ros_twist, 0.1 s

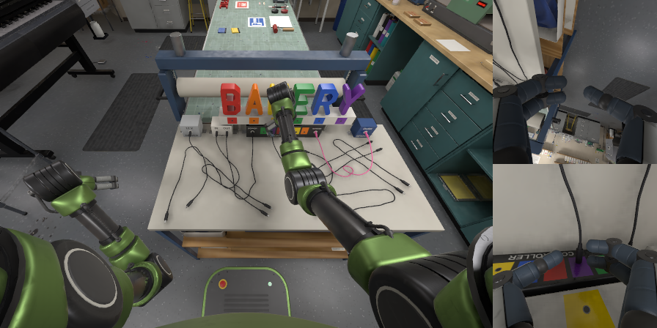R 724 -138 58, 5 22 -97, -17 96 21, 29, tips 0 -24 129, 12 22 131, -12 22 130. L 424 488 116, 48 -12 -87, -10 98 -19, 21, tips 0 20 130, 12 -18 131, -12 -18 131. Base. Head 0 55. Camera 107 2 702, 57 0 -82, 0 -100 0

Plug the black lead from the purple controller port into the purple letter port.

right_twist: {linear: {x: -0.089, y: -0.201, z: 0.004}, angular: {x: -0.22, y: -0.16, z: 1.12}}
right_gripper: {position: 0.032}
right_thumb: {thumb_x: 0.000, thumb_y: 0.000, thumb_z: 0.000}
right_index: {index_x: 0.000, index_y: 0.000, index_z: 0.000}
right_middle: {middle_x: 0.000, middle_y: 0.000, middle_z: 0.000}
left_twist: {linear: {x: 0.000, y: 0.000, z: 0.000}, angular: {x: 0.00, y: 0.00, z: 0.00}}
left_gripper: {position: 0.021}
left_thumb: {thumb_x: 0.000, thumb_y: 0.000, thumb_z: 0.000}
left_index: {index_x: 0.000, index_y: 0.000, index_z: 0.000}
left_middle: {middle_x: 0.000, middle_y: 0.000, middle_z: 0.000}
cmd_vel: {linear: {x: 0.000, y: 0.000}, angular: {z: 0.00}}
head: {pan: 0.00, tilt: 0.00}
